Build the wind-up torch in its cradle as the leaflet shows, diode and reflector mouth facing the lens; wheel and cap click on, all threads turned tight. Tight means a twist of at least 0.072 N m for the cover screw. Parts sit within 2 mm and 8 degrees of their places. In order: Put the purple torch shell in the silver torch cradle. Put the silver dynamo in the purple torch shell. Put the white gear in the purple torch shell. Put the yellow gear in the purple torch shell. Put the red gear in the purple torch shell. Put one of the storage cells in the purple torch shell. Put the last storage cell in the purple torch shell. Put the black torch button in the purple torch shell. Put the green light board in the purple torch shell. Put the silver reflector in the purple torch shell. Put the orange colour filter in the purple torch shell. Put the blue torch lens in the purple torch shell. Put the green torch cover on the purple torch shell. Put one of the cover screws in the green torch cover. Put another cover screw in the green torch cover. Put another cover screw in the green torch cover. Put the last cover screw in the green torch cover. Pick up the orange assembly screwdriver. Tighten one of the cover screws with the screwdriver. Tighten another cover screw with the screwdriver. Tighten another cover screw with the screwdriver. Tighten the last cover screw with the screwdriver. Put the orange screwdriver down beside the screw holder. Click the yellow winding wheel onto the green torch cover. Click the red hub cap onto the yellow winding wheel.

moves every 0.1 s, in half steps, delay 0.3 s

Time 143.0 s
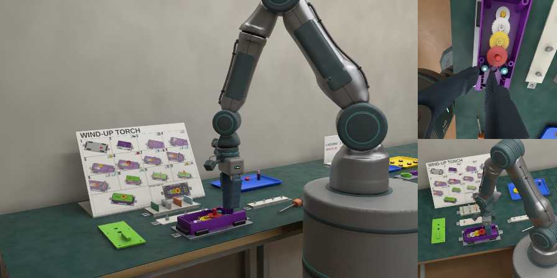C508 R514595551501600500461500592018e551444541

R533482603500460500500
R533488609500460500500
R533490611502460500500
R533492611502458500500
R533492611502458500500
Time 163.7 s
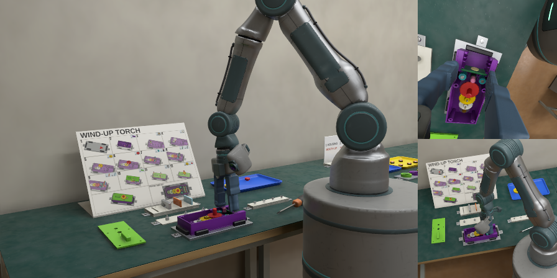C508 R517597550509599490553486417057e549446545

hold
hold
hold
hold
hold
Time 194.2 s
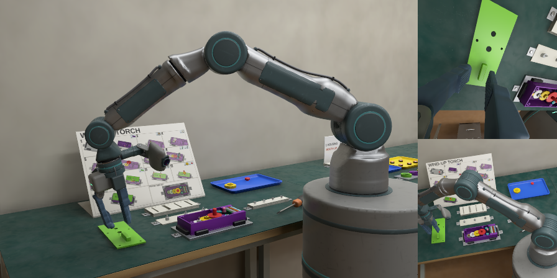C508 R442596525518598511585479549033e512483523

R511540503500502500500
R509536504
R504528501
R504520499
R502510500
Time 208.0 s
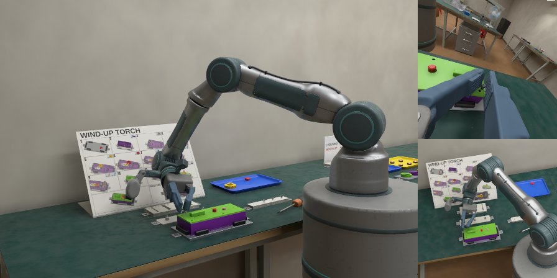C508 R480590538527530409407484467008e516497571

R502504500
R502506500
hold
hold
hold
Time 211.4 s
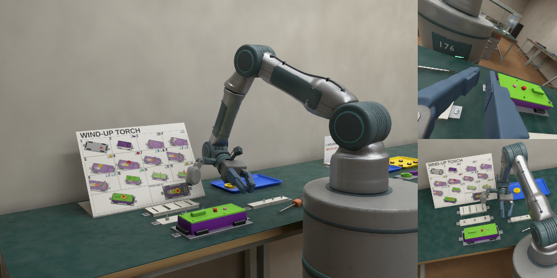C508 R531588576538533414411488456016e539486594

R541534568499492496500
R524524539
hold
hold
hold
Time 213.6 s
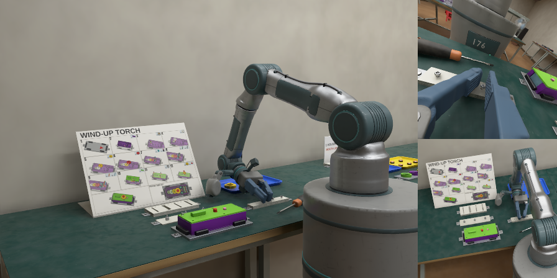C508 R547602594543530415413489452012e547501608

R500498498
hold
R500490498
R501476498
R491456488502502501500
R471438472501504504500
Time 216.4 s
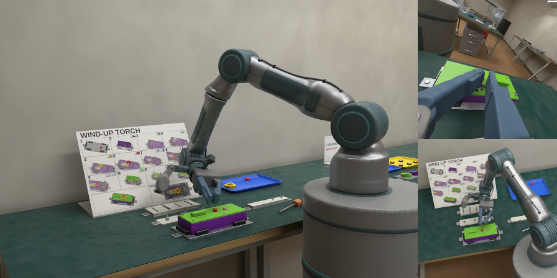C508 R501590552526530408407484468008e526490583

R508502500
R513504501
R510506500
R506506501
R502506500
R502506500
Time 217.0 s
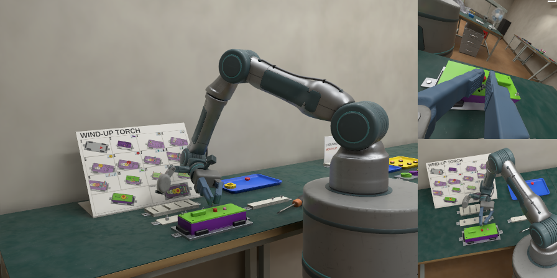C508 R502590553526530408407484468008e527490583

R502506500
R502506500
hold
hold
hold
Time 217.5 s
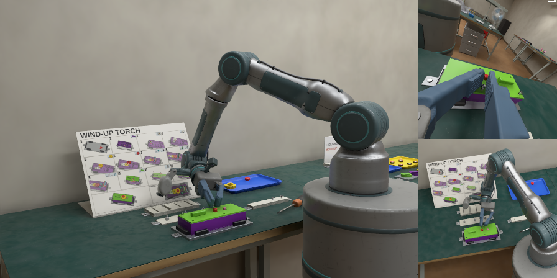C508 R503592553526530408407484468008e526492584

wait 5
R502498500500500502508
hold
hold
hold
hold
R502500501
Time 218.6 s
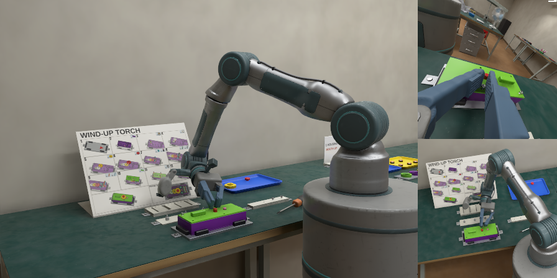C508 R503593553526530408407483468009e526492584

hold
hold
R500494500
R500486500
R510472508500496500500
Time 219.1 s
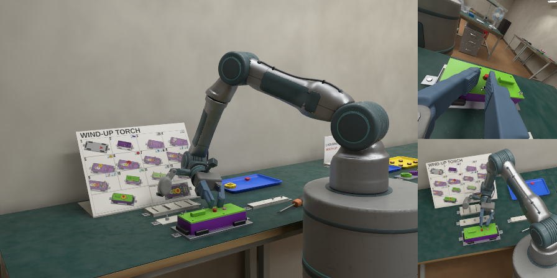C508 R502592553526530408407483468016e526492584

R530454524502492500500
R552450545502488501500
R573458563502486501500
R584474576502484500500
R590484581501484498500
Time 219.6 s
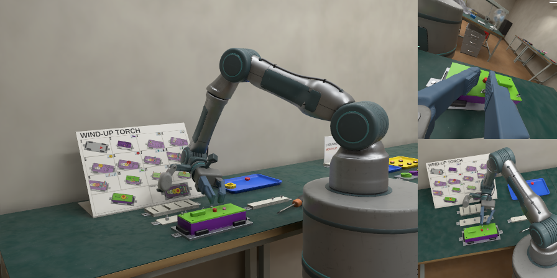C508 R504588555528531409408484466016e528488583

R590494581501482498500
R592502581501482498500
R590508581501482498500
R590514581501482498500
R589524579501482496500
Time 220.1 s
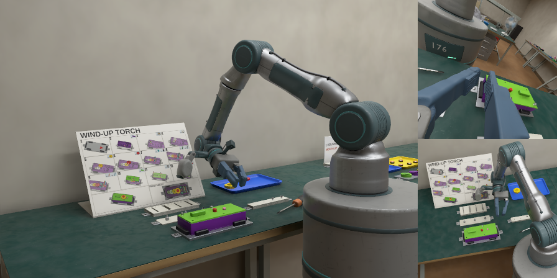C508 R524582573539532414412484454016e538483591

R586534576501484496500
R576546568501484496500
R558558552501484496500
R536556530501488496500
R517532512
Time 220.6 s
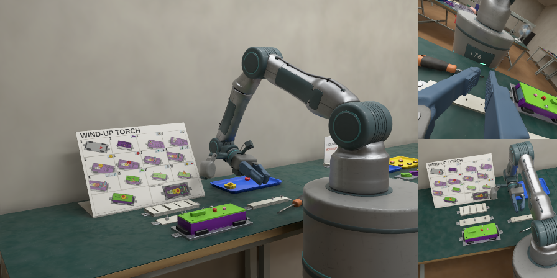C508 R546587594551532420419487443016e547488602

R507510502500496500500
hold
hold
R505512488502500500496
R511524479
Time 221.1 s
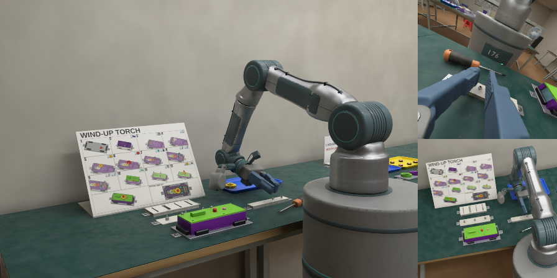C508 R554596602558530424423489437016e548498608

R510526483
R507520494
hold
R501502498
hold
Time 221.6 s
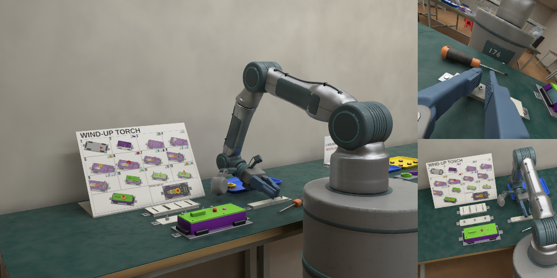C508 R556600599558531425424489436012e547499608

hold
hold
hold
R500500498500500500496
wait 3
R501498498
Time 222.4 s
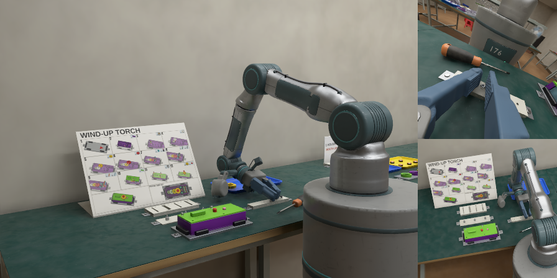C508 R556602600558531425423490436012e547501608

hold
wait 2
R500490498
R500478498
R490462486
R472448461500500502500
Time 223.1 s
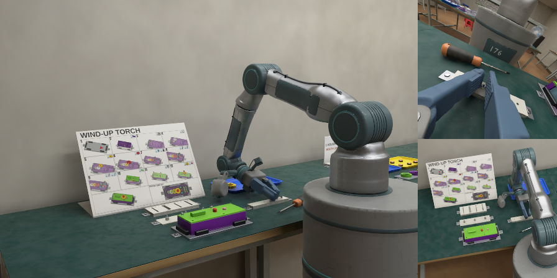C508 R556602600558531425424489436008e547501608

R453446435501500504500
R439456418
R433470409499500502500
R430480408499500502500
R430484408
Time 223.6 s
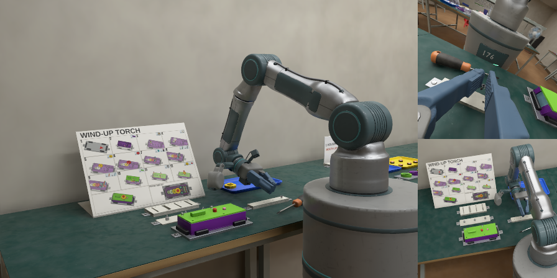C508 R551593593558532425424489436008e545491602

R430486408499502502500
R430488406497502503500
R430492406
R430496406
R430500406496502501500
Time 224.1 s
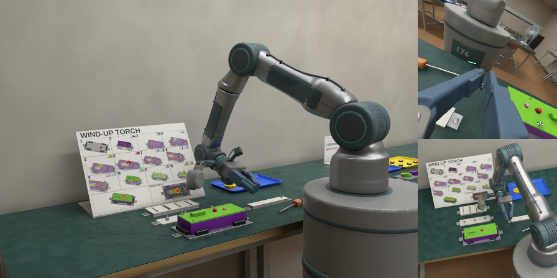C508 R534587570558533425425487436008e533485587

R436508413
R445518427
R463516449
R484510475
hold
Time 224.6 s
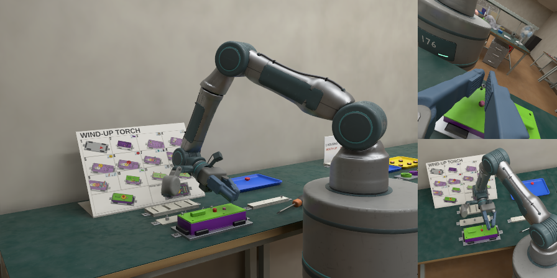C508 R516587547558531425425485436008e522486572

hold
hold
R502500501
R505502503499502502500
R505506505
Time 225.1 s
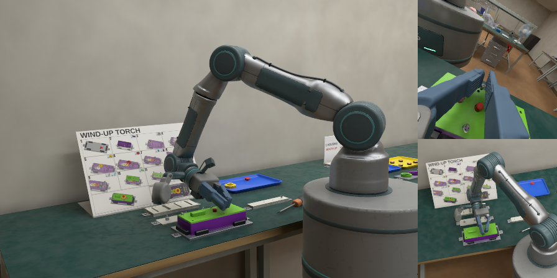C508 R512590540558531424424485436008e519488568

R505506503
R502506500
R502506500
R504506499
R504506499
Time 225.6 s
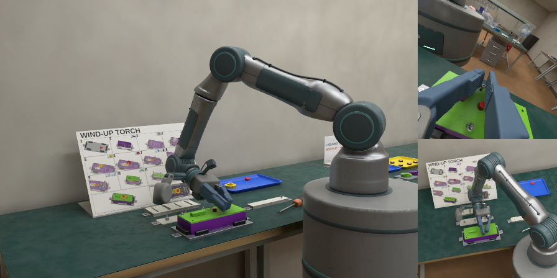C508 R512591541556531423424484437008e519489570

R502498500
hold
hold
hold
hold
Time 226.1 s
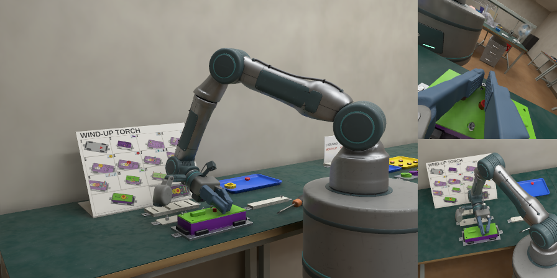C508 R512592541556531423424484437008e518490570

hold
R504494499
R504490499
R502486500500500498500
R500486502
R500490502
R502494500
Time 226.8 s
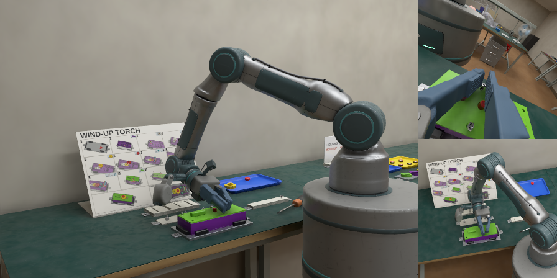C508 R512591540556531423424484437008e519489569

hold
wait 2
R503500497
R507504494500498500500
R508506492
R505506495
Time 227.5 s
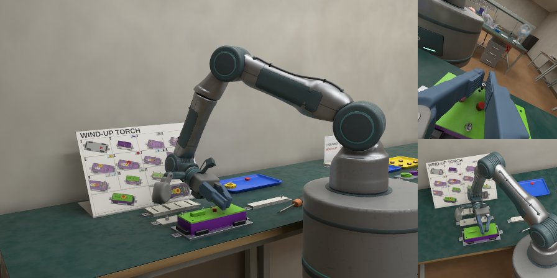C508 R512590541557530423424484437008e519488569

R503504497500500502500
R502506500
R502506500
R502506500
R502506500
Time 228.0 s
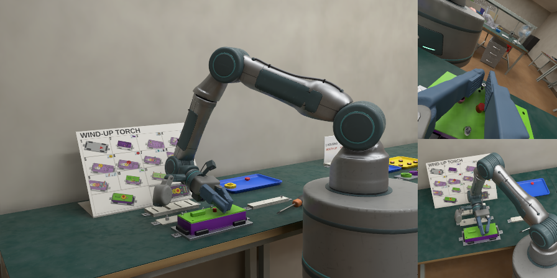C508 R512591539557530424424484437008e518489569

R502498500
hold
R504494499
hold
hold
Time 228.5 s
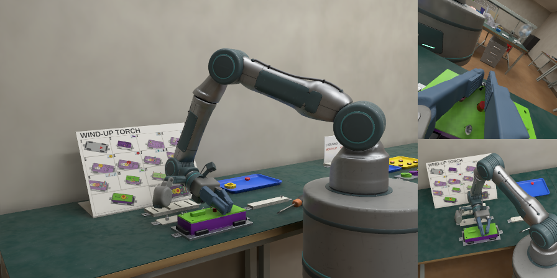C508 R512593539557531424424484437009e518490569

hold
R502494500
R502492500
R500486500
R499486502500502500500
R500488502
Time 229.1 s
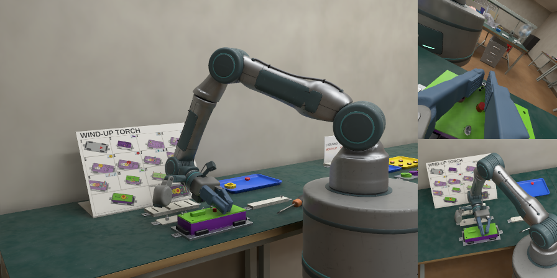C508 R512592539557531424424484437008e518490569

hold
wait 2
R502500500
R503504497
R503508497
R504508499
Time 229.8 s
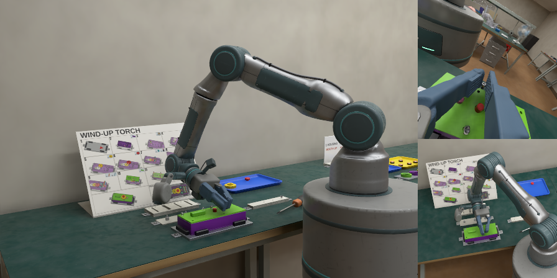C508 R512590540557531423424484437008e519488569

R502506501
R504506499
R504506499
R504506499
R502498500
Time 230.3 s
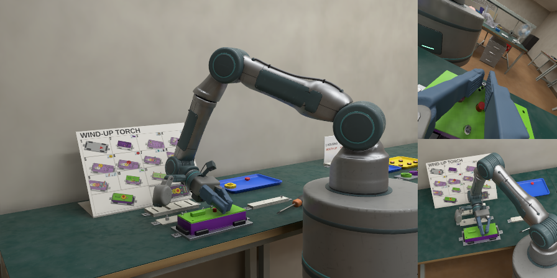C508 R512592539557531424424484437008e518490569

hold
hold
hold
hold
hold
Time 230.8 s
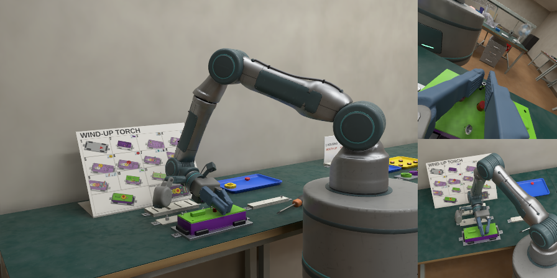C508 R512593539557531424424484437008e518490569

hold
R502494501
R502490501
R502486500
R500486498500498500500
R500490500
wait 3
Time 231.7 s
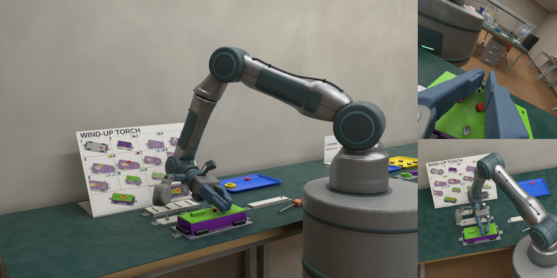C508 R512591539557531424424484437008e518489569

hold
R505498495
R506500490
R507502488500502500500
R506504490
R505504495
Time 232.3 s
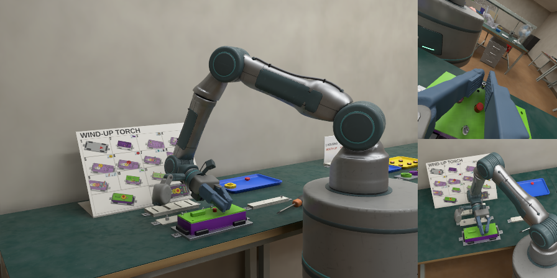C508 R512591539557531424424484437008e518489568

R503504497
R502506500
R502508500
R502508500
R502506500
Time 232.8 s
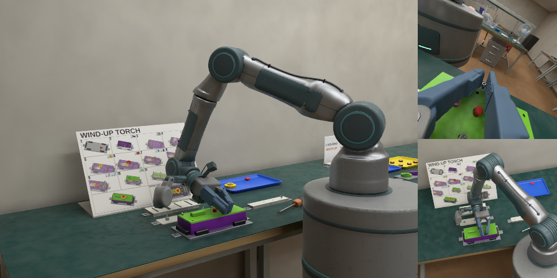C508 R513592537557530423424484437008e518489568

R502496500
hold
hold
hold
hold
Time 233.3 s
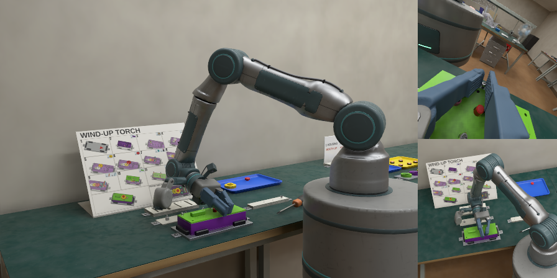C508 R512593537557530423424484437008e517490568

hold
R502496501
R502492501
R500486502
R498484500
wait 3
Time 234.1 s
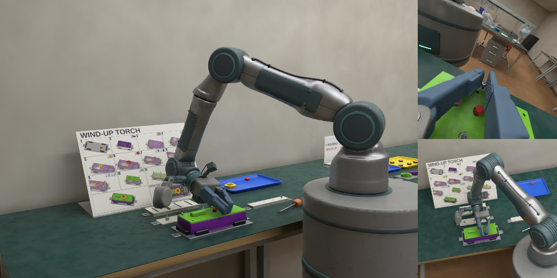C508 R512592537557530423424484437008e518489568

R504498499
R508502498500498500500
R509504496
R509506496
R505504497
R504506499
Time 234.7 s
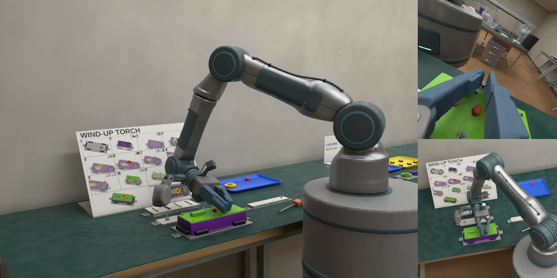C508 R512591537557530424424484437008e518489568

R502506500
R502508500
R502506500
R502498500
hold
